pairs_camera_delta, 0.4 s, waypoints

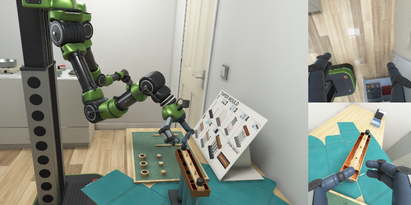R 86 137 749, 16 87 -47, -81 -15 -56, 22, tips 0 -19 127, 12 21 130, -12 21 131. L -207 -25 2059, -4 94 33, 99 8 -9, 126, tips 0 75 145, 12 -74 147, -12 -74 147. Base. Camera 1407, 5 -94 -33

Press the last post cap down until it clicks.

R: position x=+1 y=+1 z=+0 rotation rx=-0.1 ry=+0.0 rz=-0.1 grip=+7 thumb thumb_x=+0 thumb_y=-7 thumb_z=+4 index index_x=+0 index_y=+1 index_z=+0 middle middle_x=+0 middle_y=+0 middle_z=+0 | L: position x=+0 y=+0 z=+0 rotation rx=+0.1 ry=+0.0 rz=+0.1 | base forward=+0 left=+0 turn_left=+0.0
